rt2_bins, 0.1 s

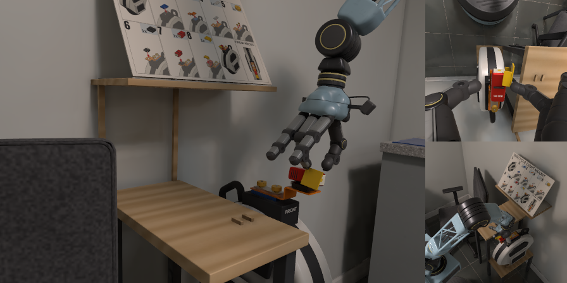R 553 -157 904, 4 15 -99, 24 96 16, 56, tips 0 -41 164, 30 124 157, 0 38 166, -30 123 159. Base. Camera 307 559 1059, 60 -79 -15, -79 -61 3

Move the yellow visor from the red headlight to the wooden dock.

0 128 129 127 128 128 128 162 128 128 128 128 128 128 128 128 128 128 128 128 128 128 128
